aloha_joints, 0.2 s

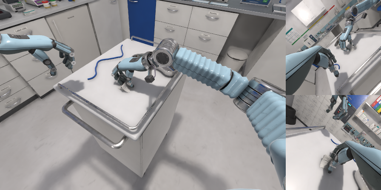R joints 51 48 -40 104 65 -55 3, 564 -31 933, 0 0 -100, 63 78 0, 37, tips 16 58 127, 25 110 127, 6 111 127, -11 106 122, -28 109 106. L joints 78 85 -69 99 123 -43 -34, 559 190 1050, 1 0 -100, -57 82 0, 39, tips 16 -61 127, 25 -117 127, 7 -117 127, -11 -118 122, -28 -120 106. Torso joints 382. Camera 125 -16 1337, 65 -14 -75, -21 -98 0
[1.364, 1.476, -1.209, 1.729, 2.151, -0.757, -0.597, 0.36, 0.016, -0.061, 0.127, 0.025, -0.117, 0.127, 0.007, -0.117, 0.127, -0.011, -0.118, 0.122, -0.028, -0.120, 0.106, 0.891, 0.846, -0.701, 1.812, 1.136, -0.960, 0.045, 0.34, 0.016, 0.058, 0.127, 0.025, 0.110, 0.127, 0.006, 0.111, 0.127, -0.011, 0.106, 0.122, -0.028, 0.109, 0.106, 0.382]

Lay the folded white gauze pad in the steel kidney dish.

[1.364, 1.476, -1.209, 1.729, 2.151, -0.757, -0.597, 0.37, 0.017, -0.061, 0.127, 0.025, -0.117, 0.127, 0.007, -0.117, 0.127, -0.011, -0.118, 0.122, -0.028, -0.121, 0.106, 0.890, 0.847, -0.700, 1.812, 1.136, -0.959, 0.044, 0.31, 0.016, 0.060, 0.127, 0.025, 0.108, 0.127, 0.006, 0.109, 0.127, -0.011, 0.105, 0.122, -0.028, 0.107, 0.106, 0.382]
